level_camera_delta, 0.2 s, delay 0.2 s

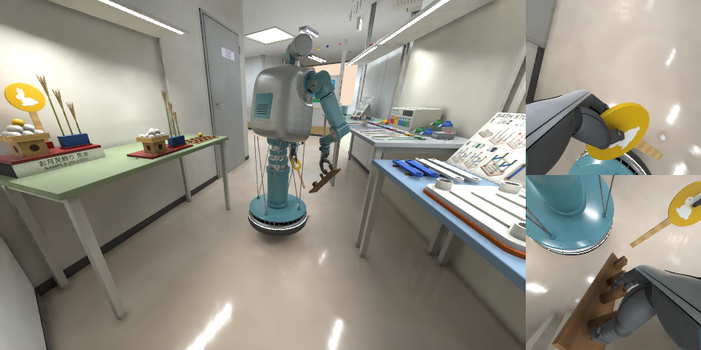R 496 504 1371, 41 70 -58, -34 71 62, 75, tips 15 2 125, 21 93 126, 3 91 126. L 302 551 1728, 29 78 -55, 50 -61 -61, 3, tips 16 -38 124, 21 -56 125, 4 -55 125. Base. Camera 1036, -1 37 93, 100 1 0

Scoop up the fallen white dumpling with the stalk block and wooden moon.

R500505500500500500485t500529498i498487501m502484498 L499505499500500500497t506470486i499519491m500511494 B500500500
